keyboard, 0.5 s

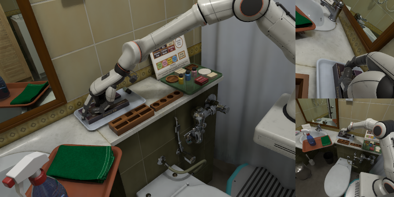R -245 570 784, -11 99 -2, -99 -11 -11, 0, tips 46 111 134, 41 157 172, 8 57 91, -14 53 83, -31 54 77. Base. Camera 577, -6 55 83, 99 12 0

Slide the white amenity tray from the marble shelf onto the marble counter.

> a49 s39 index 0 -1 -1
